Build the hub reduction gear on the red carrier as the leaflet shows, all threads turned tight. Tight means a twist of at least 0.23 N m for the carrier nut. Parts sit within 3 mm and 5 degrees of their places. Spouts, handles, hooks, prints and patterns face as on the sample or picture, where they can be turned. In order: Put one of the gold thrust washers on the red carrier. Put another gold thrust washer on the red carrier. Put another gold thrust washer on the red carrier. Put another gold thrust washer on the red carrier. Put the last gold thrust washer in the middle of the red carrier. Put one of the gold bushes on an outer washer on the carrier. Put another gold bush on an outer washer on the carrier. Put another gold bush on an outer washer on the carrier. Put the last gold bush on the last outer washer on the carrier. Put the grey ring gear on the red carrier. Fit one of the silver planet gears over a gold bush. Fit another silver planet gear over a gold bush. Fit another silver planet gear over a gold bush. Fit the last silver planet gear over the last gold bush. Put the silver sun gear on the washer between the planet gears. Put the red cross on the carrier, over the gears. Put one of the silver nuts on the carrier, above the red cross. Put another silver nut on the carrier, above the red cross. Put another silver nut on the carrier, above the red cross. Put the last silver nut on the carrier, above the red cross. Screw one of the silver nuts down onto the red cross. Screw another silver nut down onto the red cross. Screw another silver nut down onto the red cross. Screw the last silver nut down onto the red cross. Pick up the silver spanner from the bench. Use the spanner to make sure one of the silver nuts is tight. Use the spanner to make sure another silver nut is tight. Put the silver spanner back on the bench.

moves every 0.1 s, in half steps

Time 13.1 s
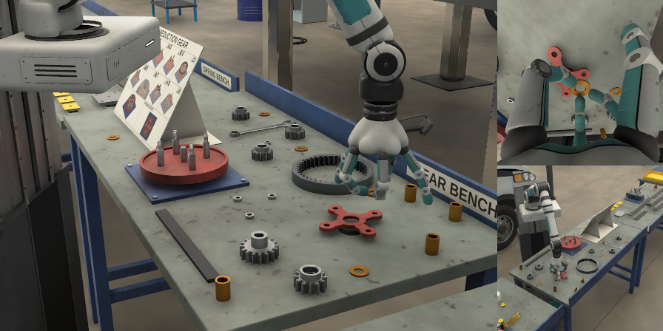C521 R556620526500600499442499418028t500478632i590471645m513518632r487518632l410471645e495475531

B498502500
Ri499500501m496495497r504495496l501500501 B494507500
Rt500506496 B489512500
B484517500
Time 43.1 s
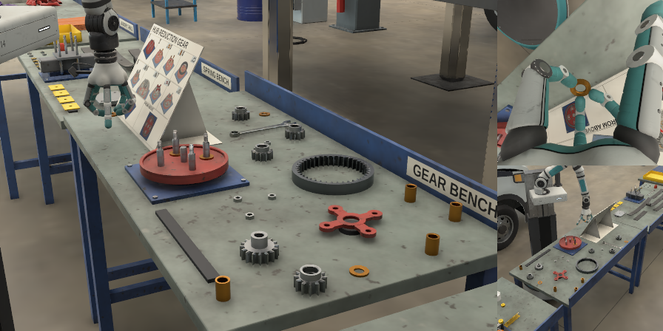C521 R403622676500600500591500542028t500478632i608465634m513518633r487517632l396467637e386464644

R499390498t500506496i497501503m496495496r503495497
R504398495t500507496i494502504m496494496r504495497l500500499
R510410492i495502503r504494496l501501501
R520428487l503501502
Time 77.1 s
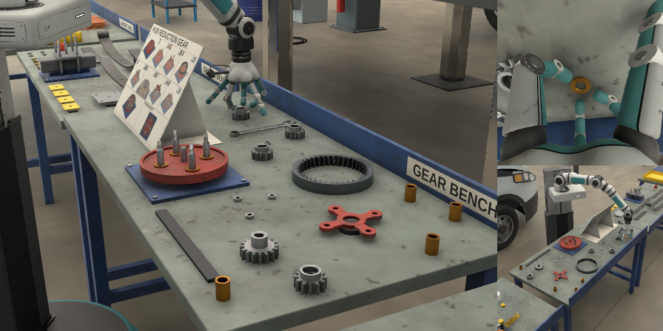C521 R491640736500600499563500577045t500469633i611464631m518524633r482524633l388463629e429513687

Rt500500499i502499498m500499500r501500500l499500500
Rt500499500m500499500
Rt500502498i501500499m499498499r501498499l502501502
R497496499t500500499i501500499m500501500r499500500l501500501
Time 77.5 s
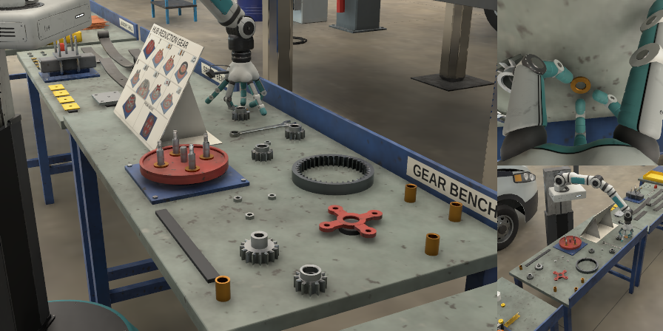C521 R491640736500600499563500577043t500469633i612464630m517523632r484523632l388464630e429512687

Rt500499500m500501500
Rt500501499i500500499m499499499r501499499l499500499
Rt500504498i497501502m498497498r502497498l503501503
Ri494502505l507502506
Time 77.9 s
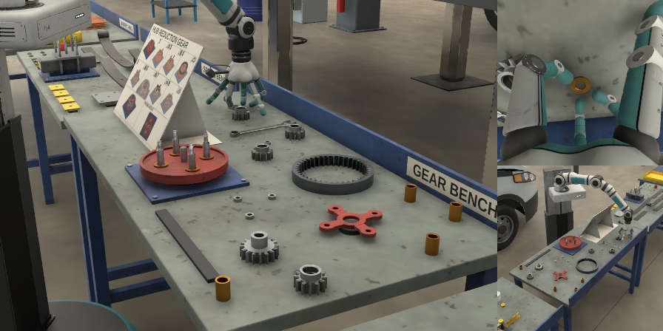C521 R491640737500600499563500577040t500471631i608465633m516522631r484522631l389464631e429512687

Rt500502499i494502505l506502505
R496502497t500498502i507497493m500500502r500500502l496499496
R496510497t500501502m499498502r501498502
R497514499t500503502r502498502
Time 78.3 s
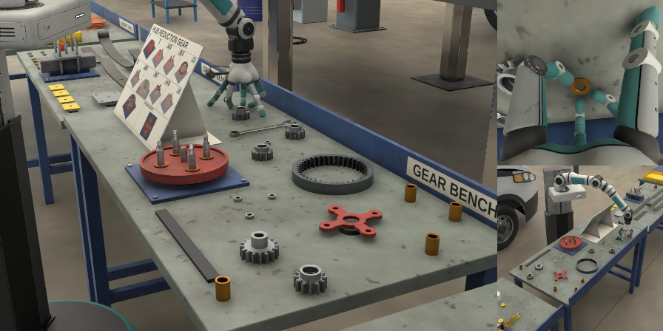C521 R491640736500600499563500577037t500472631i605466636m515521631r485521631l392465633e429513687

R497508499t500505501m498497501r503497501
R496502497t500505500m497496500r503497500
Rt500505500
Rt500501499m499499499r501498499l500500501
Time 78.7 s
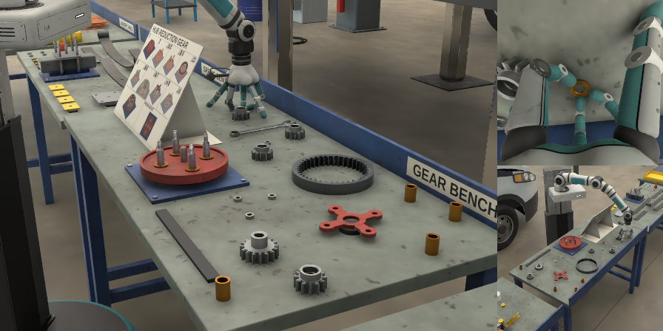C521 R491642737500600500563500577029t500477633i608464633m513518633r487518633l387463629e429515687

Rt500502498i503500498m499498498r502497498l503501503
R498496496i502500499l506502505
R498486496t500504498i501500500m498497498l504501504
R501468493i499500501
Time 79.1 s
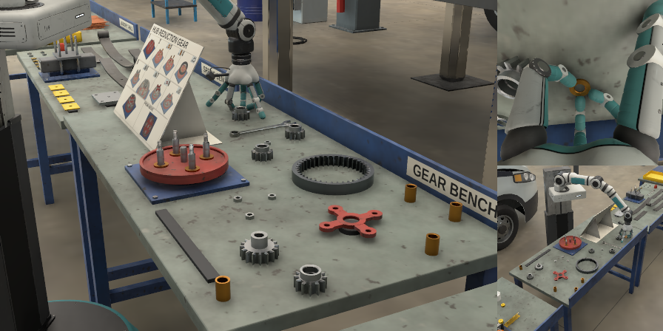C521 R491641736500600500563500577028t500477632i609465632m513517632r488517632l394466635e429514687

R504450486502502499500r502497498l498499499
R511440474t500504498i497501502m497497498l500500499
R517444456t500505497m497496498r503496498l501500501
R525452441i497501502l504502503
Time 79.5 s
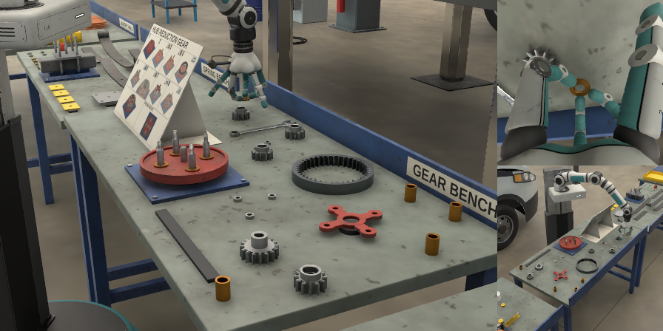C521 R493632733501600500564499577027t500477632i607465634m513517632r488517632l394465635e430502683

R532464425499502503500t500506496i494502504m496495497r503495497l506502505
R538474415t500507496i494502504r504494496l504501503
R542482406500502500500i494502504m495494496
R543484403499504498500i494502504l499500499
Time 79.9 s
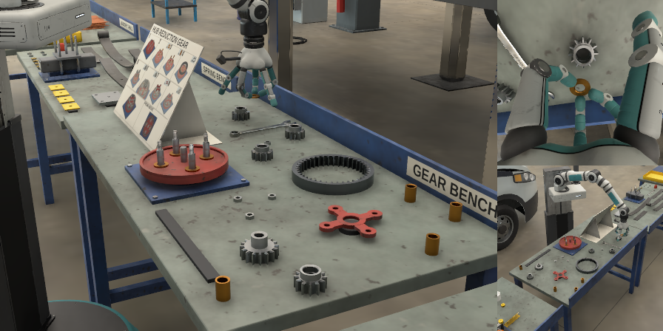C521 R502625714500600501565500576027t500477633i600467639m513517633r488517633l400467640e434496674

R544484401i493502504
R543484403500502500500i493502504m496495496l500500499
R538486404500502500500t500506496i493502504r503495497
R536486403500502500500i495502503l498499498
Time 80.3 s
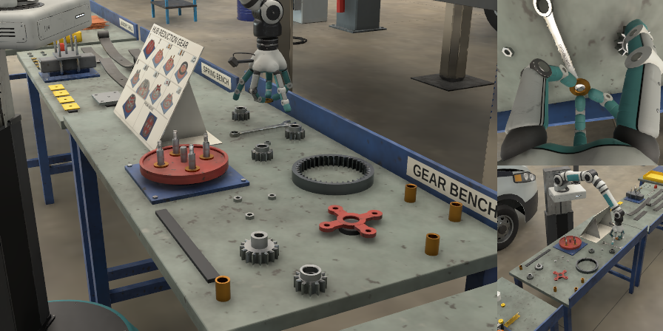C521 R511622693500600501567500575027t500477633i593470643m513517633r488517633l404469642e439493663

R529486400500504500500m496496497
R520486400i498501501r503496497
R510486406497502499500
R501484410497502499500
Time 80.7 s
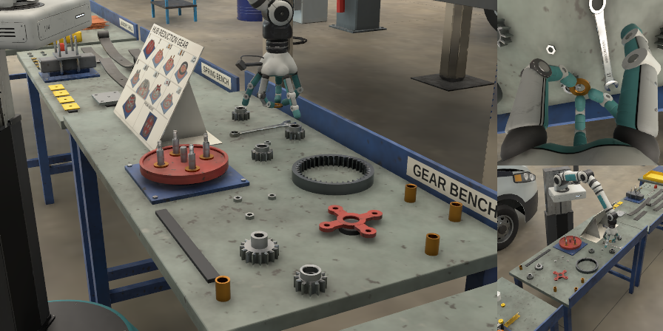C521 R516620672500600500568500573027t500477633i589471645m513517633r488517633l405469643e441490652

R490484412t500505497
R481486412500502500500
R475486418500504500500
R468486424
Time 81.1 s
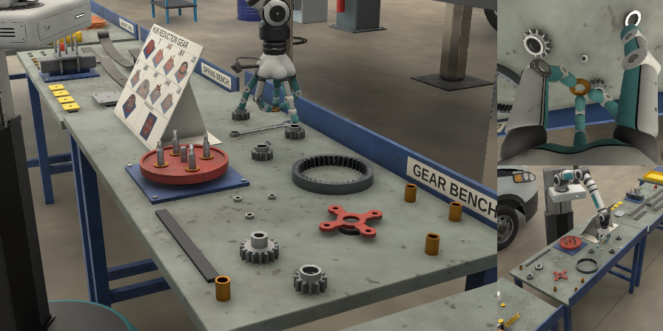C521 R513617653500600500569500572027t500477633i589471645m513517633r488517633l405469643e440483642

R460486426500502500500
R451486427500502500500
R445486430
R437486432500502500500
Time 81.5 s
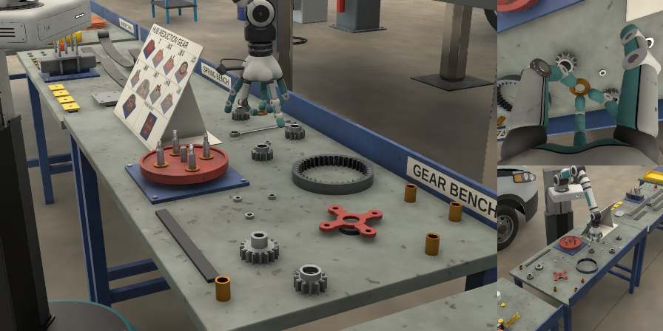C521 R503614638500600501570500571027t500477633i589471645m513517633r488517633l405469643e437474634

R427486430498504501500
R420486430m497496497
R417488432500502500500
R415488433500502500500
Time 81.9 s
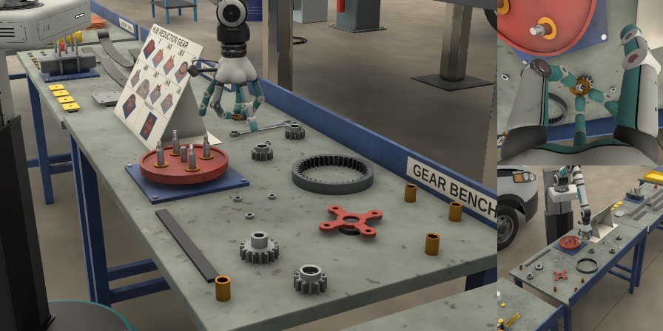C521 R487612624500600500572500570027t500477633i589471645m513517633r488517633l405469643e430464627

R415486433
R415488433498502501500
R416492434500504500500
R424498441
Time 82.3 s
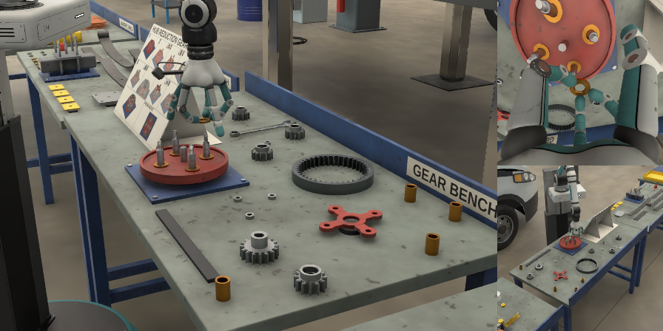C521 R469610610501600500573499568027t500477633i589471645m513517633r488517633l405469643e422457618

R438504450
R456512465
R476516481
R489512492
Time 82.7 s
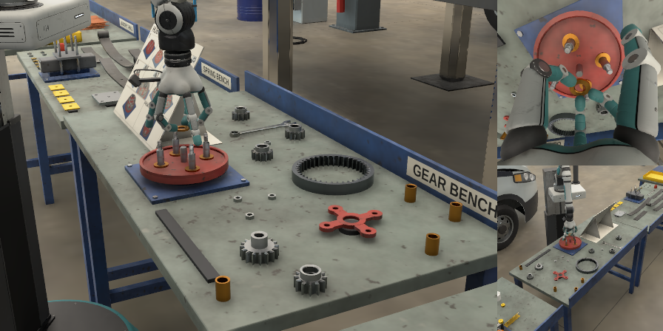C521 R459612602501600501573499568027t500477633i589471645m513517633r488517633l405469643e420456613

hold
R497500499
hold
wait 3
R497500499
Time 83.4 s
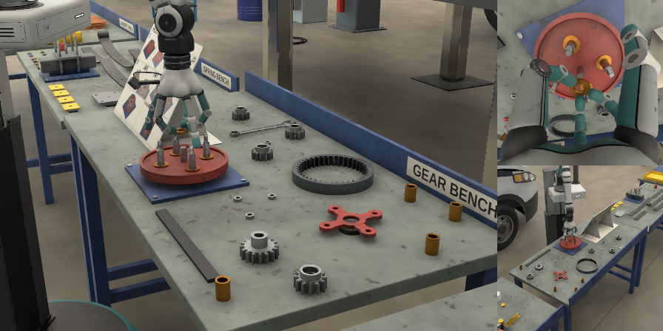C521 R459613602500600500573500568027t500477633i589471645m513517633r488517633l405469643e420456613

hold
hold
hold
Ri509497495r502496497
Ri510497494
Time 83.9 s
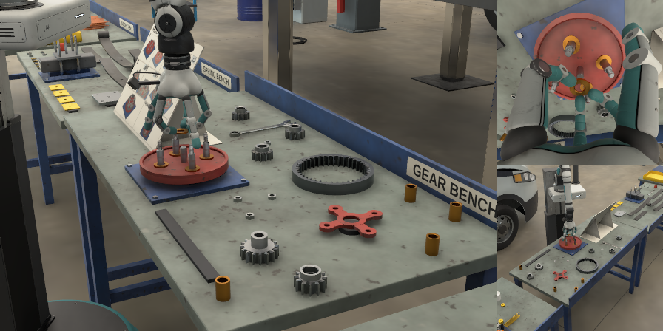C521 R458613602500600500573500568027t500477633i593470643m513517633r488517633l405469643e421456613

Ri510497494
Ri509497494
Ri509497494
Ri508497494
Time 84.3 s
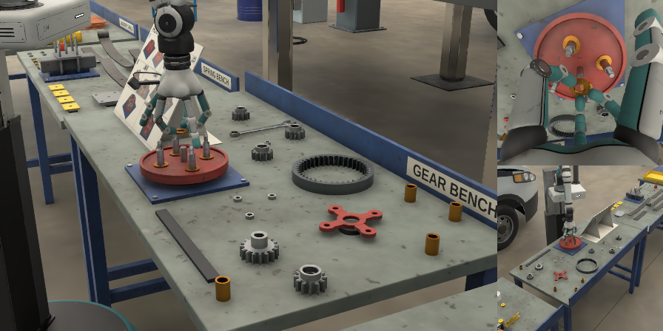C521 R458613602500600500573500568027t500477633i604466636m513517633r488517633l405469643e421456613

Ri506498494
Ri505498495
hold
hold
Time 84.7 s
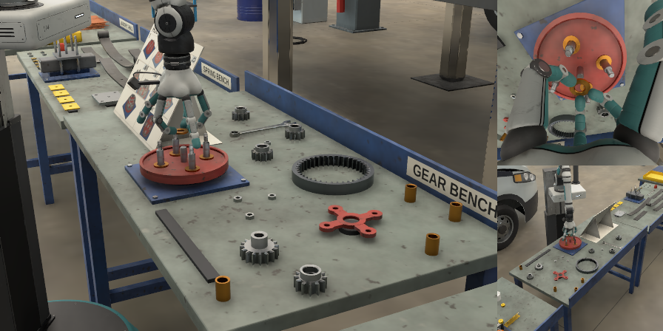C521 R458613602500600500573500568027t500477633i610464631m513517633r488517633l405469643e421456613

R503502501
R504508503
R503516501
R502522499498500501500
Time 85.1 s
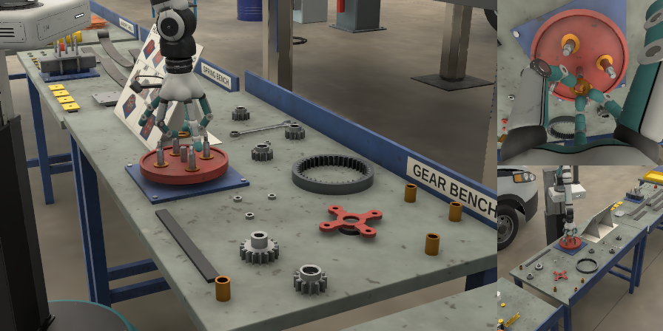C521 R460616602500600500573500568027t500477633i610464630m513517633r488517633l405469643e422458613

R499530498
R497534499
R497536499
R497536499
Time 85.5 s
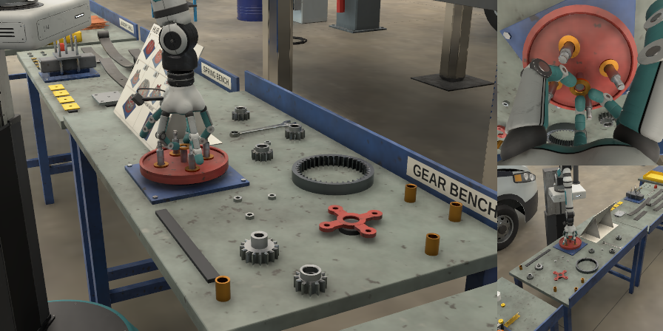C521 R460623602500600499573501568027t500477633i610464630m513517633r488517633l405469643e427464612

R497534499
R497530499
R497524499
R497518499i501500499l495499497
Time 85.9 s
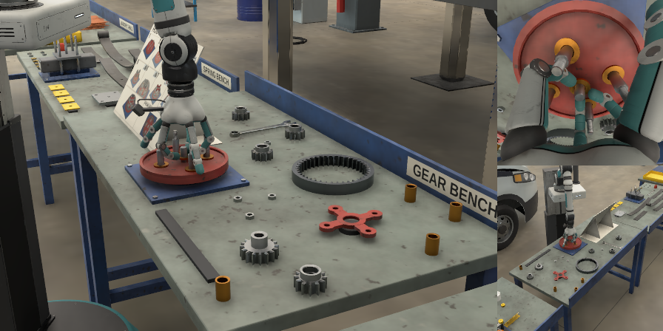C521 R459629602501600498573501568027t500477633i610464630m513517633r488516633l403468642e431469611

R497518499503500501500l495499497
R497516499l495499497
Ri501500499l496499496
R497502499l496498496
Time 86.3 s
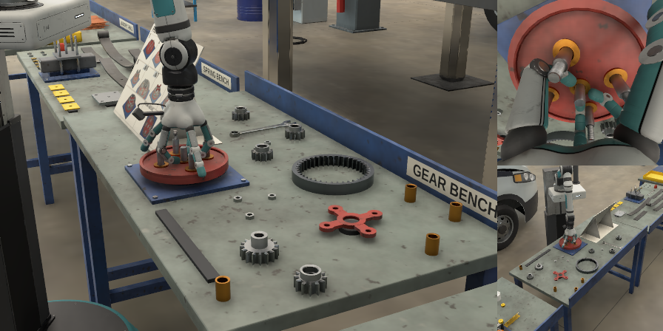C521 R460631602500600499573501568027t500477633i611464630m513517633r488516632l395466636e432471610

Rl496497496
hold
Rt500504498m498497498r501497498l498499499
Rt500501499m499499499r501499499l500501500
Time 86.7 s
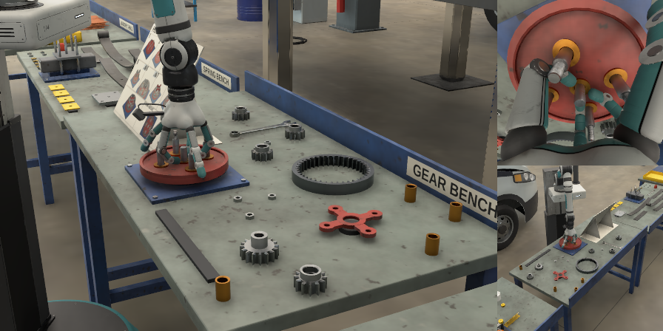C521 R460631602500600499573501568027t500477633i611464630m513517633r488516632l393465635e432471610

Rt500499500i500499500m500501500r500501500l501501501
Ri500499500m501501500l502501502
Rt500498500i500501500r499501500
Ri500501500m501501500r499502500l499500499
Rt500496500m502503500r498503500l501501501
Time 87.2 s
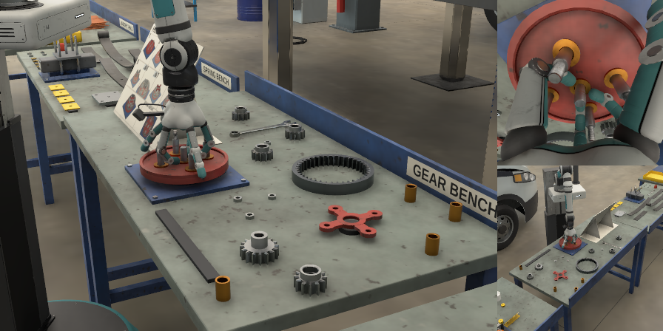C521 R460631602500600500573500568030t500475633i611464630m514518633r488517632l394466635e432471610

Rm503503500r497503500
Rm502503500
hold
R497498499l502500501
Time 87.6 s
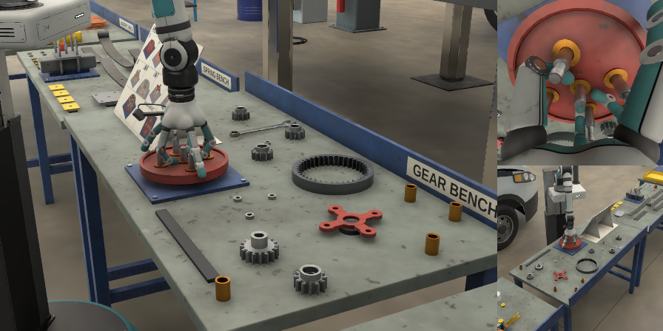C521 R459631602500600500573500568037t500472633i611465630m516521633r485520632l394466635e432471610

R497488499
R498472501
R496448502
R498428501r500501500l495499496
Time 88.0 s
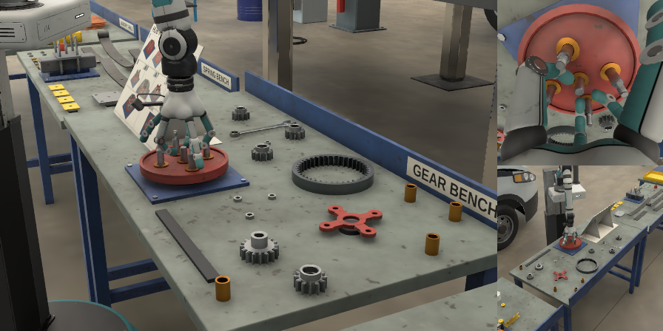C521 R459624602500600500573500568037t500472633i611465630m516521633r485520633l400468640e429466611

R503420501t500501500i501499500l495498496
R508426502i502499499r499501500l490497492
R524446510m500501500l491497493
R540468519l494498495
